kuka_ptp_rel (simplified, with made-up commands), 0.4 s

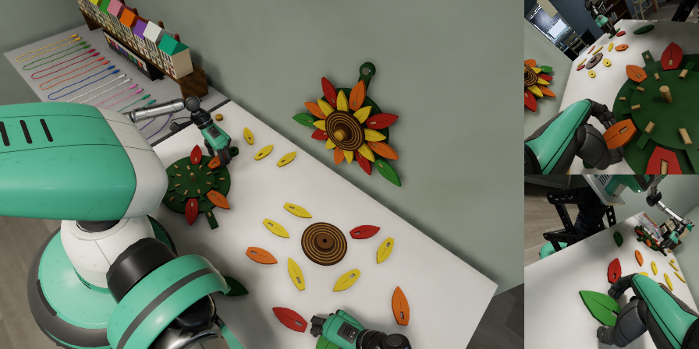R joints 60 107 -78 108 132 -71 -111, 284 -426 14, -1 0 -100, -11 99 0, 59, tips 15 10 124, 23 84 125, 6 84 125, -10 40 66, -21 39 60. L joints 47 62 -41 102 101 -74 -60, 463 226 29, -1 -2 -100, -8 100 -2, 38, tips 15 -18 124, 24 -71 125, 6 -71 125, -10 -43 56, -22 -42 51. Torso joints 206. Base. Camera 85 -392 855, 43 44 -79, 71 -70 0

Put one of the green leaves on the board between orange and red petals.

R: PTP_REL {A1 -0.03, A2 -0.28, A3 0.03, A4 -0.30, A5 -0.05, A6 -0.04, A7 0.00}
R: GRIP(36.9)
R: SET_thumb({thumb_x -0.1, thumb_y 13.1, thumb_z -0.1})
R: SET_index({index_x 0.0, index_y -12.3, index_z 0.0})
R: SET_middle({middle_x 0.0, middle_y -12.2, middle_z -0.4})
L: PTP_REL {A1 -0.25, A2 -0.11, A3 -0.09, A4 -0.21, A5 -0.13, A6 0.21, A7 -0.28}
L: GRIP(37.8)
L: SET_thumb({thumb_x -1.5, thumb_y 12.0, thumb_z 1.3})
L: SET_index({index_x 1.4, index_y -6.9, index_z 1.2})
L: SET_middle({middle_x -0.7, middle_y -6.6, middle_z 1.2})
